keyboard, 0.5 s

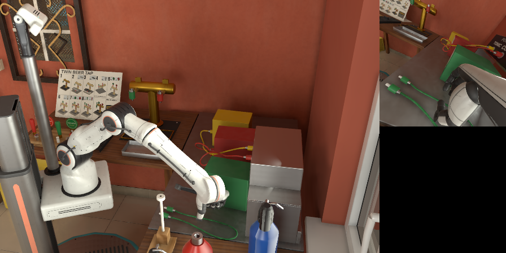R 30 1029 1184, -18 98 12, 31 -6 95, 16, tips 24 40 155, 24 94 156, 9 62 105, -14 57 94, -31 56 84. Base. Camera 1072, -1 48 88, 100 2 0

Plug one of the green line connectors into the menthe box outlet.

> a5 f36 w7 q3
